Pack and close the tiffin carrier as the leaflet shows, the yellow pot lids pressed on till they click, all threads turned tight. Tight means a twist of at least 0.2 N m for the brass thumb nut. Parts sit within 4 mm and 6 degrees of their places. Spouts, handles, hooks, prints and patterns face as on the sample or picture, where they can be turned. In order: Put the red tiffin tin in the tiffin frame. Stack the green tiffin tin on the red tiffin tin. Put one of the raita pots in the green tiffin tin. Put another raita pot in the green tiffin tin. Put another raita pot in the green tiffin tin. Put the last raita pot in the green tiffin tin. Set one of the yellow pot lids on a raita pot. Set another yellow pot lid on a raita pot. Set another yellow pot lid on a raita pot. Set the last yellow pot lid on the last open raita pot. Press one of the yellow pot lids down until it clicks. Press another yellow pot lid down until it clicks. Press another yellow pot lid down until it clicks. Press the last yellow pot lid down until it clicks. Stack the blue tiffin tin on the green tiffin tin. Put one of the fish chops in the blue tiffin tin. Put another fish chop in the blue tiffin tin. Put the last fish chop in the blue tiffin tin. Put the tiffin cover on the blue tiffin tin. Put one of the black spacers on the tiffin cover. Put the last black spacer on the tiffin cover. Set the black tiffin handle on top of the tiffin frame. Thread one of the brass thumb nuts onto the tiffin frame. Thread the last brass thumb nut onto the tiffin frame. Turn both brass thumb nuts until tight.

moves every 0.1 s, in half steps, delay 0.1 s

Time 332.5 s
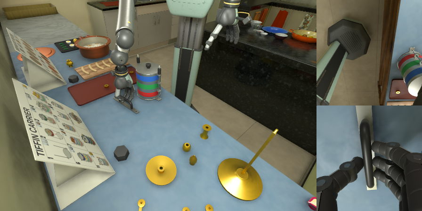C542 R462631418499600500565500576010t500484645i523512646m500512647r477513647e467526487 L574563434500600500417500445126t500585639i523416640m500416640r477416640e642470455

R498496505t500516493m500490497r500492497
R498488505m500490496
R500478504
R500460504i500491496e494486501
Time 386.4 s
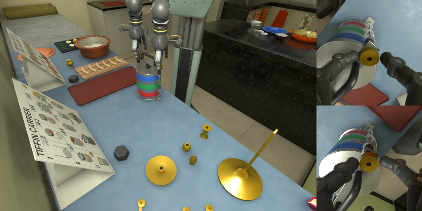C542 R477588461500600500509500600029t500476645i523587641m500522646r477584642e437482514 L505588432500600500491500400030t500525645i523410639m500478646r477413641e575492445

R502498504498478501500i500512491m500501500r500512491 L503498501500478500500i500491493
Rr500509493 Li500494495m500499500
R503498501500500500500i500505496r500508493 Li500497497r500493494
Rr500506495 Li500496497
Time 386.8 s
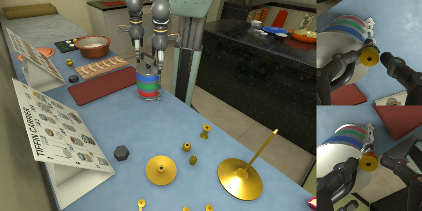C542 R477588462500600500490500600030t500475645i523600631m500523647r477598633e438480514 L505588432500600500509500400030t500525645i523400632m500477646r477405636e575492445

hold
Rt500502500m500498500 Lt500499500m500501500r500495495
R501498502500504500500t500505500m500495500 L502498504500504500500t500496500m500504500
R501498502500508500500 L502498504500508500500
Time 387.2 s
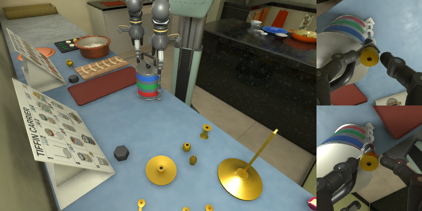C542 R477588461500600500491500600029t500476645i523603629m500523647r477602629e438480514 L505588432500600500509500400030t500525645i523398629m500477646r477401633e575492445

R501498502500518500500t500505500m500495500 L503500501498518501500t500496500m500504500
R504500503500534500500t500503499m500496499r500499501 L503500501498534501500t500500501m500501500
R504500503500566500500t500506498i500497502m500491497r500495504 L502498504500566500500t500497499i500502502m500505498r500497497
R502500504500594500500t500509496i500493506m500486494r500494505e495518496 L502498504500594500500t500494498i500506505m500511496r500499500
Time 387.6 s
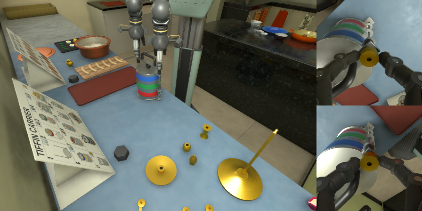C542 R478588461500600500512500599023t500479645i523603629m500520647r477602630e437482514 L505588432499600500488500401025t500522645i523397629m500480647r477402633e575491445

R501498502500606500500r500494505 L502498504500606500500t500491496m500513495r500503502
R501498502500610500500t500510497i500494505m500486495r500494505 L503496501500608500500t500492497i500506505r500505504
R502498504501610502500i500494505r500494505e495518496 L503496501501608502500t500491497i500506505m500512496r500506505e487470518
R502498504501610502500i500494505r500493505 L503496501501610502500i500506505r500507505
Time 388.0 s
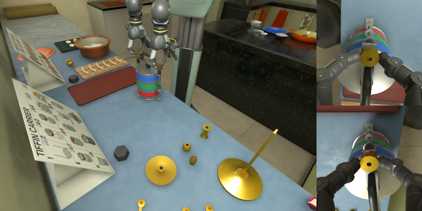C542 R477588461500600500580500560021t500480644i523596635m500518646r477595635e435486515 L505588432500600500420500440021t500521644i523403634m500482645r477405636e573486447

R502498504500608500500i500494504r500493504 L503496501500608500500i500507505m500513496
R502498504500602500500e495516498 L503496501500602500500i500506504e490490510
R502498504500564500500r500495503 L503496501501564502500r500504502
R504498503500522500500r500493504 L503496501501522502500i500504503r500504502
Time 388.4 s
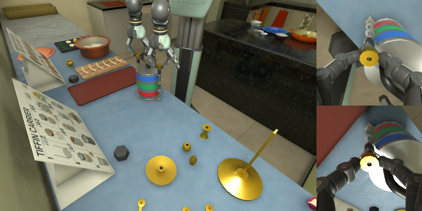C542 R477588461500600500599500489021t500480645i523586642m500519646r477587640e434489515 L505588432500600501401500512021t500520644i523411640m500481646r477411640e571480451

Li500504503r500504502
Li500503502r500505503
Li500499499r500505502
Rr500498501
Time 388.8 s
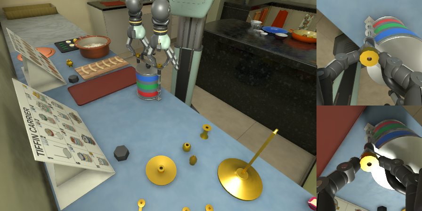C542 R477588461500600500599500485021t500480645i523584643m500519646r477581644e434490515 L505588432500600501401500515021t500520644i523414642m500481646r477416643e571480451

R502498504500490500500t500505499i500502499m500493498r500499500 L504496503498490501500t500496499i500497498m500507498r500501500
R502498504500474500500t500501500i500501500m500499500r500501500 L504496503498474501500t500499500i500498499m500501500r500496498
R504498503500448500500t500499500m500501500 L503498501500448500500t500501500m500499500
R504498503500418500500 L501498502500418500500r500497499
